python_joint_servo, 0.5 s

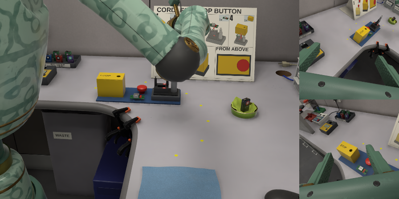R joints -22 46 25 104 125 -68 135, 391 -398 253, 62 64 -45, 68 -73 -8, 65. L joints 12 43 -31 130 -139 55 -26, 393 88 285, 44 -75 -49, -85 -52 4, 110. Torso joints 416. Base. Camera -666 -450 625, 87 4 -49, 5 -100 0
right.servo_j([-0.384, 0.802, 0.438, 1.811, 2.185, -1.186, 2.362])
right.gripper.move(0.065)
left.servo_j([0.207, 0.757, -0.538, 2.265, -2.422, 0.955, -0.451])
left.gripper.move(0.110)
torso.move(0.416)
base.move(0.000, 0.000, 0.000)

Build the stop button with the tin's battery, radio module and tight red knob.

right.servo_j([-0.366, 0.812, 0.412, 1.788, 2.134, -1.187, 2.245])
